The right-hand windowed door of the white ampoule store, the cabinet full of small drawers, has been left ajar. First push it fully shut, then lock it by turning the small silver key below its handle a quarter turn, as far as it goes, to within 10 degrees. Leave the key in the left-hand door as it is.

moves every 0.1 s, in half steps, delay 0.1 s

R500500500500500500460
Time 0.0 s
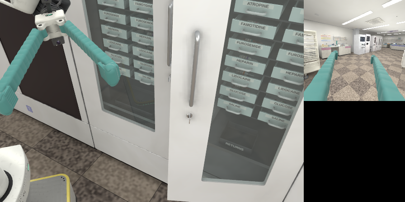C539 R449575352530507405405510471190e323499398

R506506495501498502460
R517514489505494504460
R534526482510488507460
R552538475516482511460
R564546476520476513460
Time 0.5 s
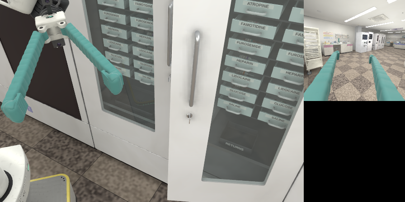C539 R454579349535513407406508466169e321500397

R570546479521472514460
R573544487521466514460
R573542497518464514460
R569536507517462512460
R569534515516460511460
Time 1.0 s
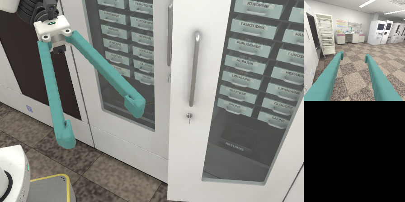C539 R473592345553533421416503445124e309500394

R564528521512458509460
R563528530510458510460
R560528535509458508460
R559528540506460508460
R554528544505460506462
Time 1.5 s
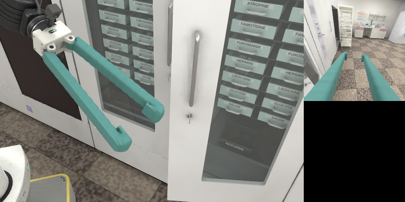C539 R490600352572544446439503421079e297501395

R554528547505458506500
R551528549505458506500
R549530551502460506500
R547532552501460504500
R545534551501458504500
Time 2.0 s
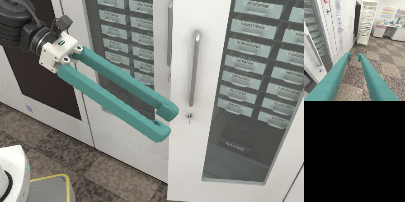C539 R504608364583550475470502405045e299501400

R542536551502458503500
R539534551501460502500
R538532549503462500500
R535532549504460499500
R531536547503460498500
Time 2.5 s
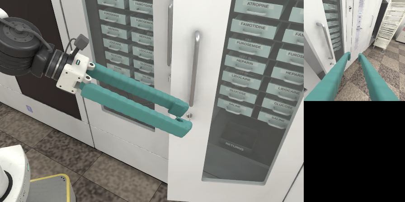C539 R515617378585553506506503400045e314500401

R527536542503460498500
R523536540505462496500
R519536538506462495500
R515534536507462492500
R512534531508462491500
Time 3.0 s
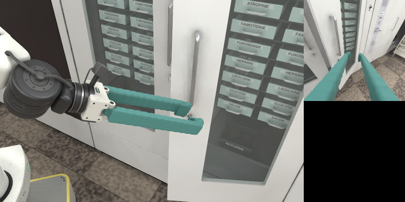C539 R521626389579549537540505408045e338500393

R509534528511462491500
R507532525513462490500
R503532520513462490500
R501532517513464487500
R498534514516466488500
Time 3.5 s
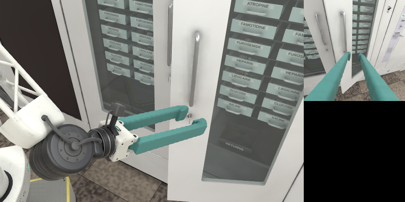C539 R523635396565539565568508427045e368507375

R496534511516466488500
R495534506516468488500
R496534505517468489500
R498536507517470489500
R499538506517470489500
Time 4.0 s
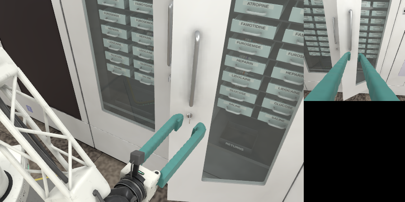C539 R522644398546523586587508451045e397522354

R501538512517470489500
R506542518517470489500
R513540533517470489500
R520540545515468491500
R521534560511468491500
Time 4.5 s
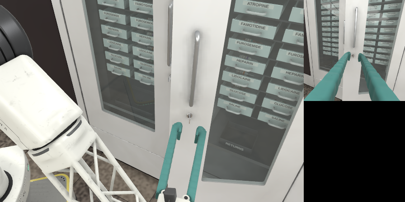C539 R524655403521507597598504478045e427545340

R519524571510468493500
R513514576508480494500
R508508572505500496500
R500498563503514498500
R499498551500516500500
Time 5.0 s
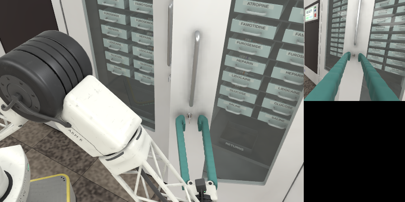C539 R527659422504500600600500496045e448561347

R503500546498516501500
R506498554498514501500
R509500564500514500500
R512500571499516498500
R513500576498520501500
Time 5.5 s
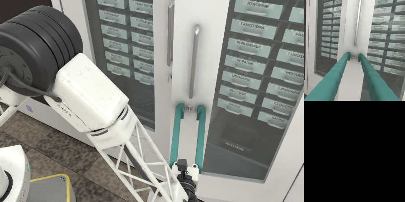C539 R529660437519499598598500481045e443553355

R516498576498520501500
R520500578498518501500
R523500576498518501500
R523498573499518498500
R525500569499518498500
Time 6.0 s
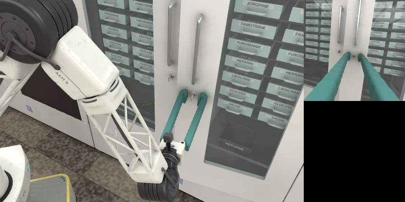C539 R534659457536500593593500464045e440545370

R525500562498518501500
R523498553498514501500
R521500540500512500500
R516500531500510500500
R511500524
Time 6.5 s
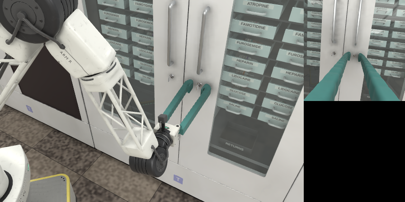C539 R541660471548500588588500452045e438542384

R512498519500504500500
R512500519
R512500519
R509500518
R510500520
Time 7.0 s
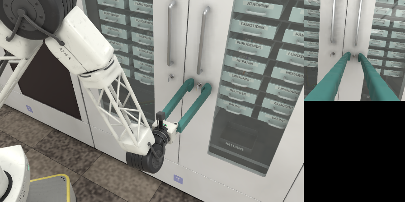C539 R541660472551500586586500449045e437541387

R510500520500500500460
R503500510500500500490
R495502496500500500490
R490502490500498500490
R493500490500500500460
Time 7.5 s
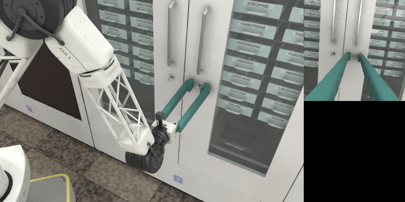C539 R540660473550500586586500450037e437541387

R498500491
R501500492
R503500490
hold
hold
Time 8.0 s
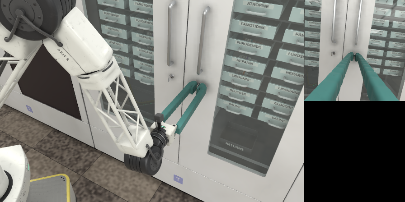C539 R540660470551500586586500449006e437541385

hold
R501500502509500515500
R501500502523500540500
R501500504534500560500
R501500502540500568500
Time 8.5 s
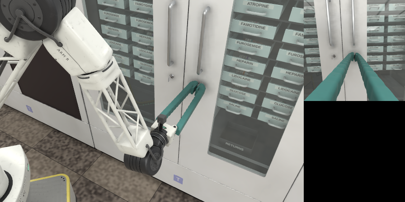C539 R540660470551500586584521450002e437541385

R501500502542500571500
R503500500543500573500
R503500500542500574500
R503500500542500574500
R503500500542500574500
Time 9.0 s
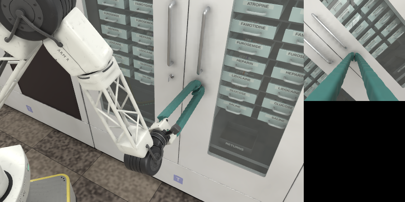C539 R540660470551500586549582471002e437541385

R503500500541500572500
R503500500536500563500
R503500500528500549500
R503500500516500528500
hold
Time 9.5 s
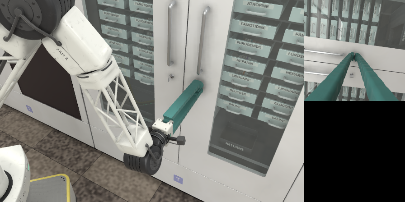C539 R540660471551500586499600500002e437541385

hold
R503500500502500503510
R503500500502500503509
hold
hold
hold
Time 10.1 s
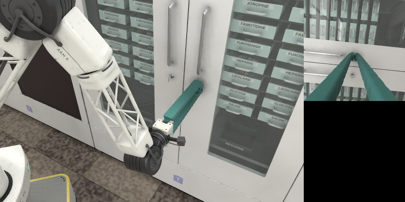C539 R540660470551500586499600501003e437541385

R500500503
R496500498501500502519
R488500481
R477496460498500501535
R465488438492498503500
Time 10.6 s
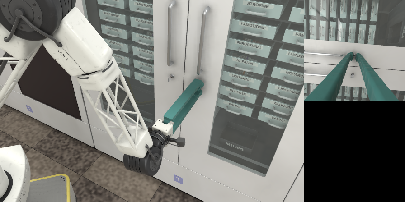C539 R539660469551500586497600502015e437541384

R457480425488498507540
R453472420486500508540
R455464426485500509540
R465464441488498507536
R477470460
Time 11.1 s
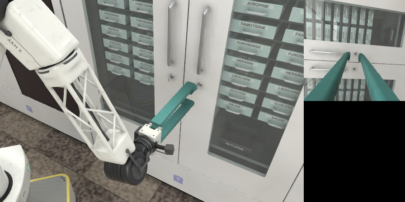C539 R528654450551510585492599493053e418528375

R490486480
R495494494
hold
hold
hold
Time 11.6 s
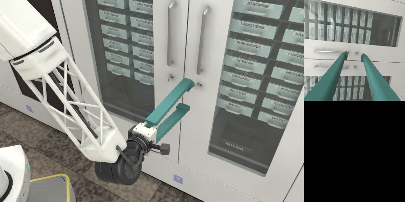C539 R525650445550514586490599490080e410524373

hold
hold
hold
hold
hold
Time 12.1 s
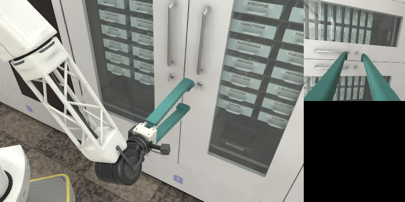C539 R525650445550514586490599490080e410524373

hold
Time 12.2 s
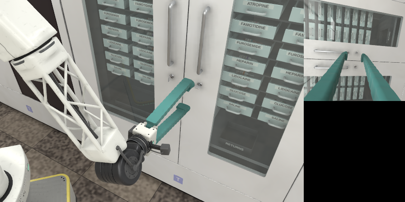C539 R525650445550514586490599490080e410524373

hold
hold
hold
hold
hold
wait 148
done
